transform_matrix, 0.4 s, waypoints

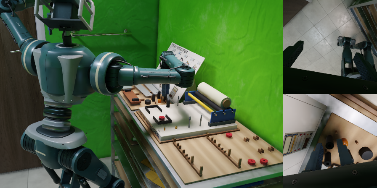R 479 -272 57, 0 0 -100, -100 0 0, 30. L 357 412 328, 0 0 -100, 0 -100 0, 110. Base. Camera -857 -905 640, 80 47 -37, 52 -86 3
right matrix: -0.002 -1.000 0.001 0.479 -1.000 0.002 -0.004 -0.272 0.004 -0.001 -1.000 0.057; gripper: 0.030
left matrix: 1.000 0.000 0.000 0.357 0.000 -1.000 0.000 0.412 0.000 0.000 -1.000 0.328; gripper: 0.110
base: 0.000 0.000 0.000

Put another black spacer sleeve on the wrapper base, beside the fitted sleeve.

right matrix: -0.001 -1.000 0.002 0.479 -1.000 0.001 -0.002 -0.273 0.002 -0.002 -1.000 0.045
left matrix: 1.000 0.000 0.000 0.356 0.000 -1.000 0.000 0.412 0.000 0.000 -1.000 0.328
